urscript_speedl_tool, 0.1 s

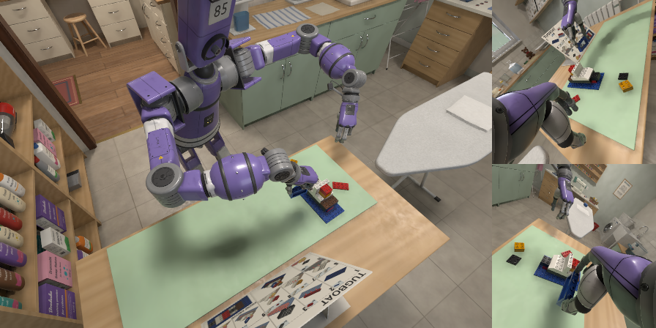R 159 699 441, -1 100 0, 93 0 36, 37, tips 15 12 124, 15 84 125, 6 45 63, -10 43 55. L 364 728 719, 0 100 0, 15 0 99, 46, tips 16 -16 124, 24 -77 126, 6 -77 125, -10 -41 66. Base. Camera 1729, -3 79 62, 100 3 0

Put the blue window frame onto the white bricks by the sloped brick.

speedl(in_tool([0.049, 0.218, -0.050, 0.02, -0.01, -0.31]), a=5) # right
rq_move(196) # right
set_thumb([0.000, 0.000, 0.000]) # right
set_index([0.000, 0.000, 0.000]) # right
set_middle([0.000, 0.000, 0.000]) # right
set_ring([0.000, 0.000, 0.000]) # right
speedl(in_tool([0.000, 0.000, 0.000, 0.00, 0.00, 0.00]), a=5) # left
rq_move(133) # left
set_thumb([0.000, 0.000, 0.000]) # left
set_index([0.000, 0.000, 0.000]) # left
set_middle([0.000, 0.000, 0.000]) # left
set_ring([0.000, 0.000, 0.000]) # left
set_base([0.000, 0.000, 0.00])
